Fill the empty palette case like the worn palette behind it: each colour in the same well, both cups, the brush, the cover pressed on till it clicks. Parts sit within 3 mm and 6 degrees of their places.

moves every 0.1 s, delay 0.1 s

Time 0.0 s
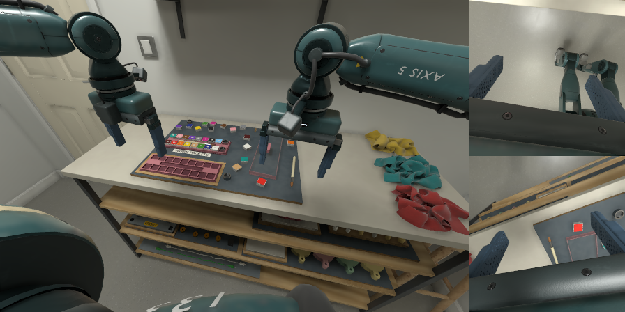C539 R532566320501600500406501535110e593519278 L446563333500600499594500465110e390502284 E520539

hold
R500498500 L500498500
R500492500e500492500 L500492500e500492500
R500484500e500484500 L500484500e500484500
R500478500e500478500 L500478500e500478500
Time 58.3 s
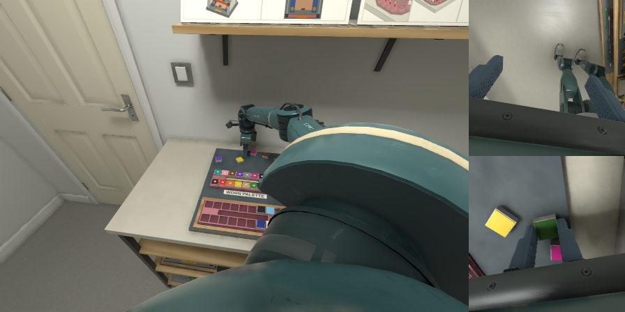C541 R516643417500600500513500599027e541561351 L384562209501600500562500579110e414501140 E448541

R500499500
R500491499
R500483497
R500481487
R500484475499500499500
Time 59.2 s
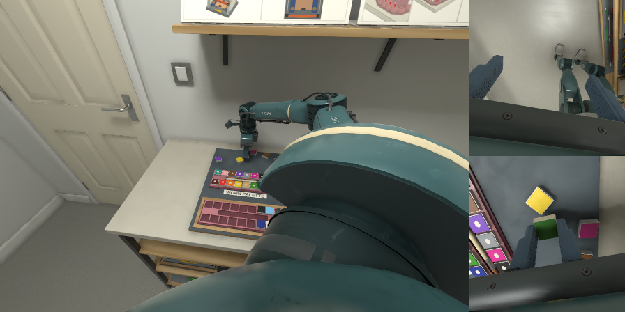C541 R516635401502600499513501599027e560552349 L384562209501600500562500579110e414501140 E448541

R501501442497500499500
R501501442497500498500
R501501442
R500500443497500499500
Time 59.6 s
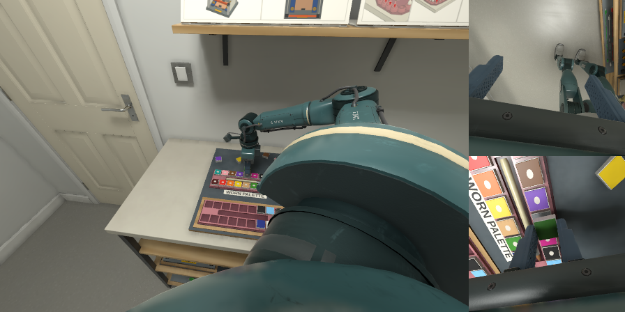C541 R516635377503600496512503599027e571547344 L384562209501600500562500579110e414501140 E448541

R501500442497501499500
R501501443497501498500
R501501443498500498500
R501500444498500498500
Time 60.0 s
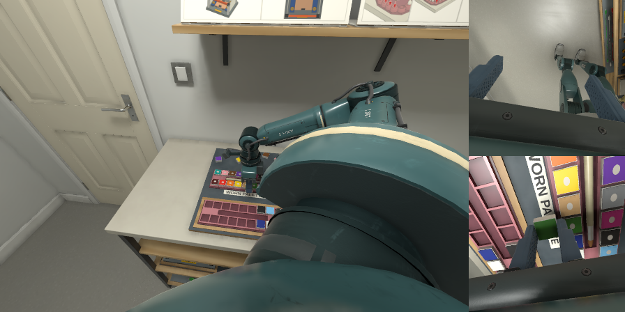C541 R516635353505600493513506599027e577544341 L384562209501600500562500579110e414501140 E448541

R500500448497500499500
R500501454497500499500
R500502464498500499500
R501503474498500499500
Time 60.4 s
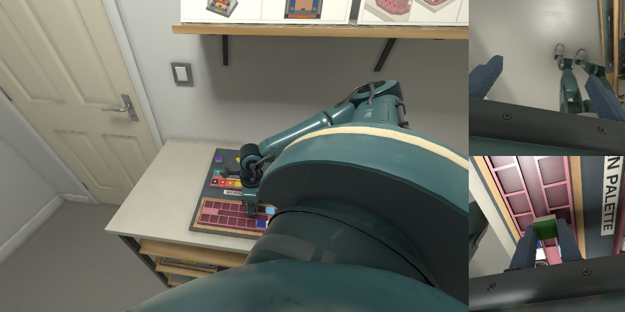C541 R516635332507599491513508599027e578543340 L384562209501600500562500579110e414501140 E448541

R500503486499500499500
hold
hold
hold
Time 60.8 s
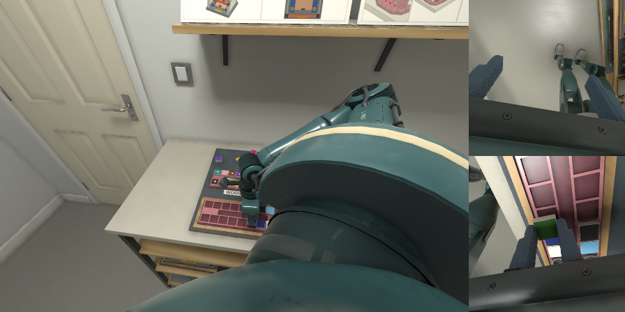C541 R516636325508599489513509599027e576545341 L384562209501600500562500579110e414501140 E448541

R500506501
R500511500
R500511500
R500506501
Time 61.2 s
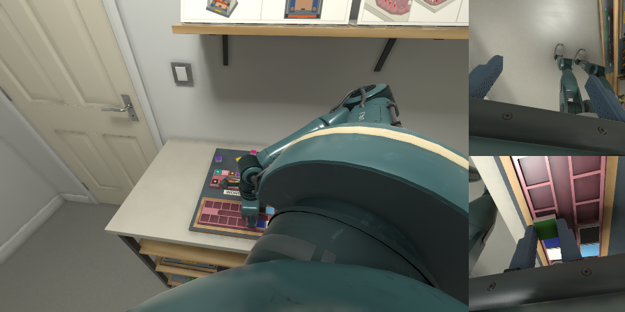C541 R517638325508599489514510599027e576546341 L384562209501600500562500579110e414501140 E448541

R499503502502500500500
R498502502503500502500
R500504501507500505500
R501506500509500507500
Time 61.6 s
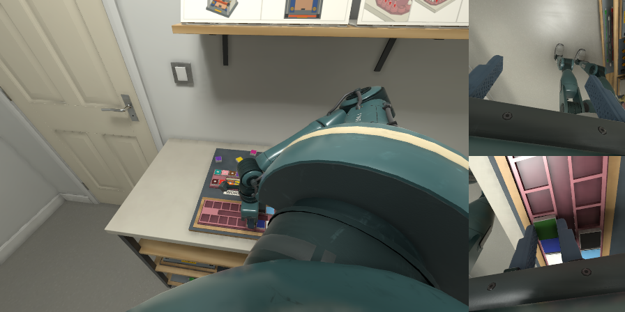C541 R516640325507599491513507599027e575547342 L384562209501600500562500579110e414501140 E448541

R501504500507500505500
hold
hold
hold
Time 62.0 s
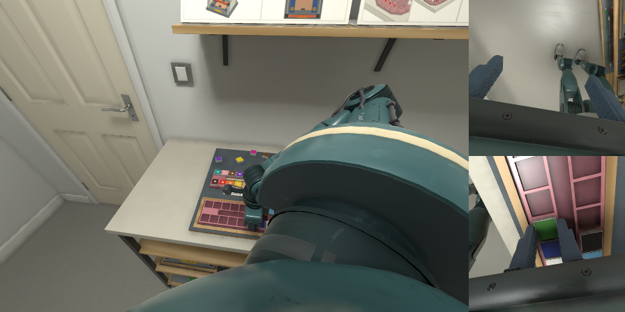C541 R516641325500600500513500599027e577546341 L384562209501600500562500579110e414501140 E448541

R500500500500500500510
R500500500500500500508
hold
hold
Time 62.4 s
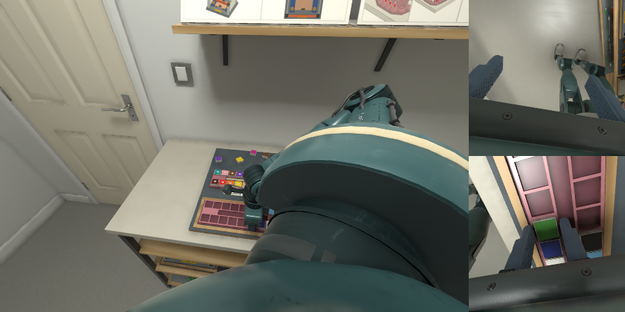C541 R516641325501600500513500599037e577546341 L384562209501600500562500579110e414501140 E448541

R500499500
R500493501
R501487504
R506486514501501501500
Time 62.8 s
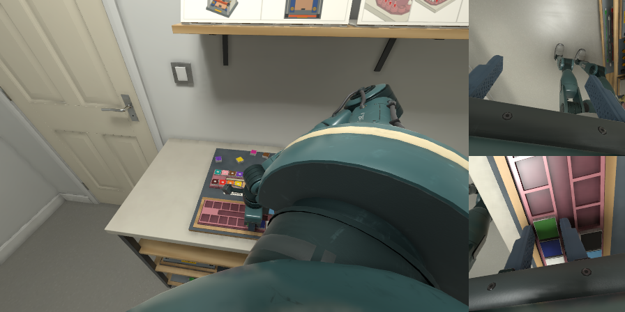C541 R516640325501600500513500599035e577545340 L384562208501600500562500579110e414501140 E448541

R511490525501502502500
R515495539501503503500
R517499550501503504500
R517500556501503505500e513488489
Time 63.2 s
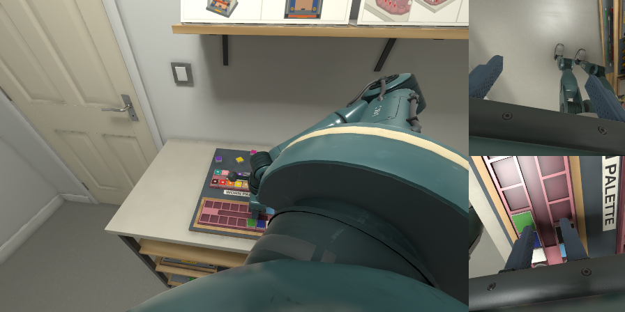C541 R520636335498600501516499599035e582538337 L384562209501600500562500579110e414501140 E448541

R515500557501503505500e507496493
R513499558502503505500
R511500558502503504500
R508500558502503504500
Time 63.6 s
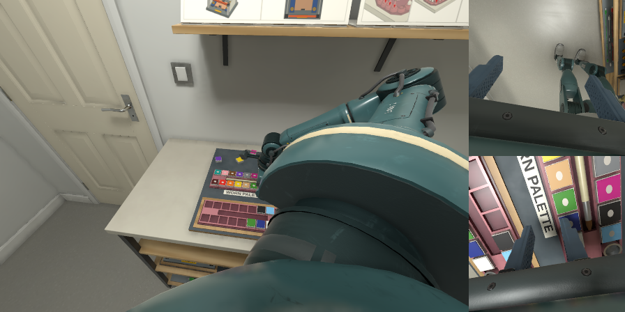C541 R527636358492600503520499598035e585535334 L384562208501600500562500579110e414501140 E448541

R505500558501503505500
R503499558501503505500
R501500558501503504500
R499500558502503504500
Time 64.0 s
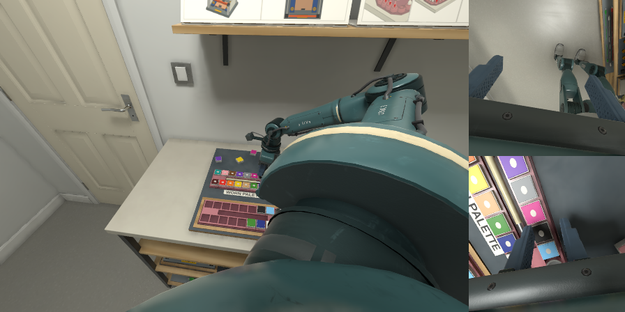C541 R530636383485599504525499597035e582539337 L384562209501600500562500579110e414501140 E448541

R497500557502503504500
R495499554502503504500
R494500547501503504500
R494500537501503504500
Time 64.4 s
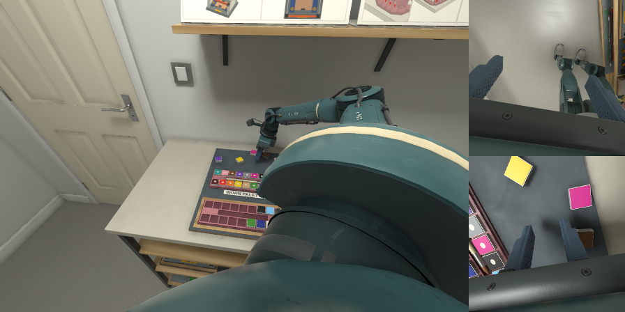C541 R529636406479598507529500596035e571548344 L384562209501600500562500579110e414501140 E448541

R495500527501503503500
R498500514
R500500505
hold
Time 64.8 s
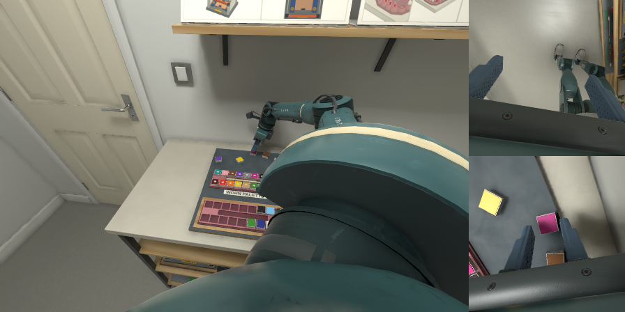C541 R526636418475596508532501595035e561554348 L384562208501600500562500579110e414501140 E448541

R500500500
hold
hold
R500509499500499500500
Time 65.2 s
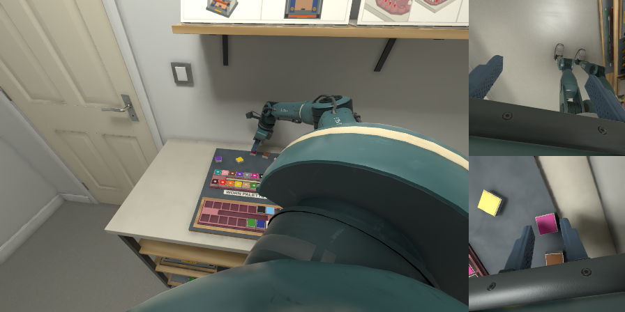C541 R526636418475597508532500595035e561554348 L384562209501600500562500579110e414501140 E448541

R499516499
R499517499
R499511500
R500506500
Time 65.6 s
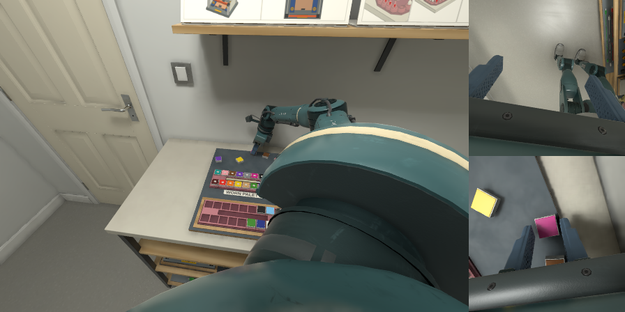C541 R526641418475597508531500595035e559557348 L384562208501600500562500579110e414501140 E448541

hold
hold
R500500500500500499465
hold
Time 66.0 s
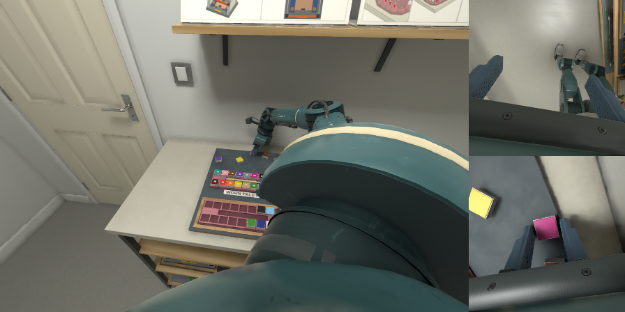C541 R526642418475596508531500595035e558558348 L384562209501600500562500579110e414501140 E448541

hold
hold
R500498500
R500491499e504491501
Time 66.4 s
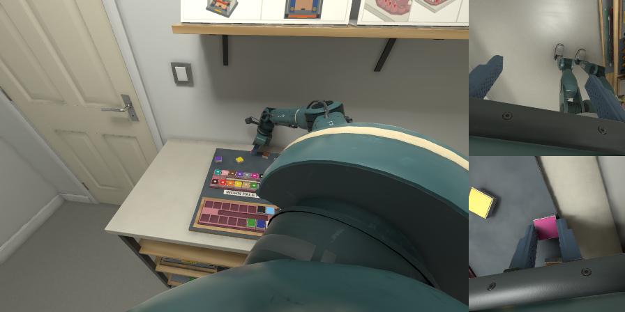C541 R526642418476597508531500595027e558558348 L384562209501600500562500579110e414501140 E448541

R499483497
R495481488500499500500
R490484476499498500500
R485490462498497499500
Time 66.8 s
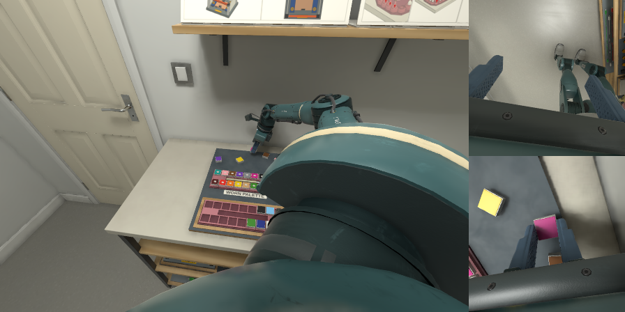C541 R525637416476597508531500595027e562553348 L384562209501600500562500579110e414501140 E448541

R481496452497497499500
R482500445497496499500
R485501443497496499500
R488500443497496498500
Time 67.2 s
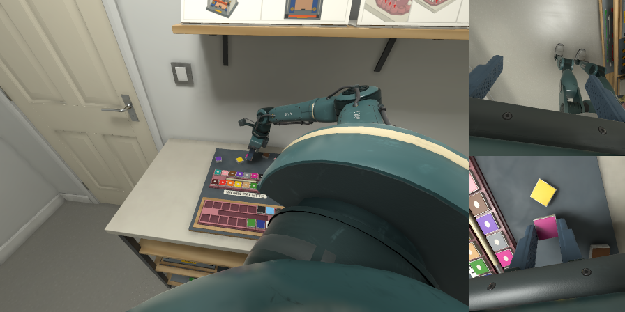C541 R519634397477597505527502596027e572546343 L384562209501600500562500579110e414501140 E448541

R491500442497496498500
R495501442497496499500
R498501442497497499500
R501500442497497499500
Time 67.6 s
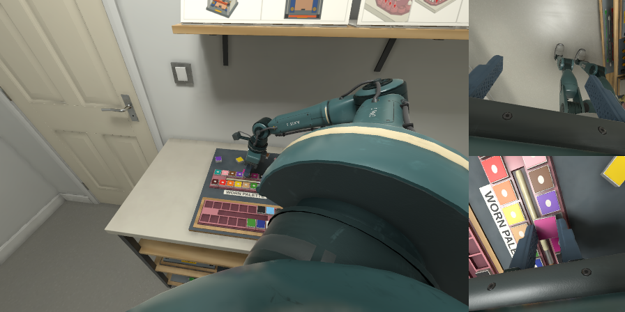C541 R515634373479598500522504598027e579541339 L384562209501600500562500579110e414501140 E448541

R504500443497496499500
R507501447497496498500
R508501453497497498500
R507502464498497499500
